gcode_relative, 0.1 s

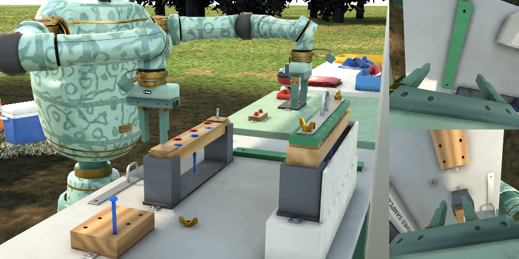R 509 -279 189, 0 2 -100, -98 -21 -1, 36. L 600 291 190, 0 -1 -100, 21 -98 1, 110. Base. Camera 1234 -1134 486, -57 79 -24, 81 58 0

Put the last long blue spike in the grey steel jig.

T1 G91 G1 X7.1 Y-22.6 Z-4.3 A-0.2 B0.1 C0.0 S36.2
